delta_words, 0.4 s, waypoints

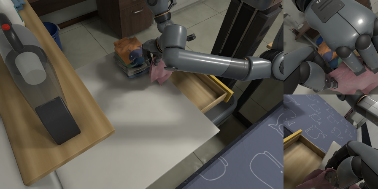R 133 588 641, 1 100 0, 60 0 -80, 1, tips 15 41 122, 25 59 124, 6 59 124, -13 55 121. L 54 590 585, 1 100 1, 58 1 -81, 0, tips 17 -36 125, 24 -51 125, 6 -52 127, -13 -48 121. Base. Camera 1496, 0 82 57, 100 0 0

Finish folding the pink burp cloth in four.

R right 65 down 101 near 94 tipaway 14 tipleft 11 close 1t504520491i499486495m500493497r500499500 L right 63 down 100 near 95 tipaway 14 tipleft 10t503472490i499511495m500510495r499500500 B500500500
